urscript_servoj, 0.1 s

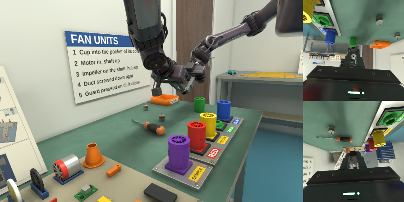R joints 63 52 -92 108 -30 14 48, 419 -3 140, 0 82 -57, -100 0 0, 23. L joints 79 56 -110 111 -21 19 54, 419 34 157, 0 -82 -57, 100 0 0, 14. Torso joints 796. Base. Camera 115 636 281, 57 -78 -25, -81 -58 -4
servoj([1.0921, 0.9096, -1.6030, 1.8769, -0.5236, 0.2427, 0.8414]) # right
rq_move(203) # right
servoj([1.3820, 0.9851, -1.9209, 1.9370, -0.3707, 0.3323, 0.9340]) # left
rq_move(223) # left
set_torso([0.796])
set_base([0.000, 0.000, 0.0000])

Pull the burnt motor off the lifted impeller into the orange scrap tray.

servoj([1.0920, 0.9100, -1.6033, 1.8755, -0.5240, 0.2455, 0.8399]) # right
rq_move(225) # right
servoj([1.3847, 0.9908, -1.9202, 1.9388, -0.3724, 0.3348, 0.9334]) # left
rq_move(239) # left
set_base([0.000, 0.000, -0.0004])
